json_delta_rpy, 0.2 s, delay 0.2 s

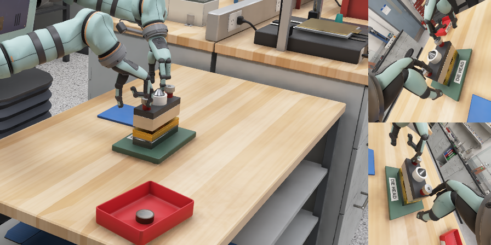R 594 -110 134, 0 0 -100, 79 62 0, 33, tips 13 10 105, 12 74 104, 6 36 63. L 569 51 135, 0 -1 -100, -85 52 0, 32, tips 13 -10 105, 20 -72 106, 5 -36 62. Base. Camera 1243 -1229 619, -39 84 -38, 89 45 8

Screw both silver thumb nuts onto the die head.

{"right": {"position": {"x": -10.9, "y": 7.0, "z": -0.5}, "rotation": {"roll": -0.3, "pitch": -0.1, "yaw": 8.5}, "grip": 0.36, "index": {"index_x": 1.1, "index_y": 0.6, "index_z": 0.7}}, "left": {"position": {"x": 16.2, "y": -9.3, "z": 0.9}, "rotation": {"roll": -0.1, "pitch": 0.0, "yaw": 7.5}, "grip": 0.30, "index": {"index_x": -1.1, "index_y": 1.0, "index_z": -0.5}}, "base": {"forward": -0.3, "left": 0.4, "turn_left": 0.2}}
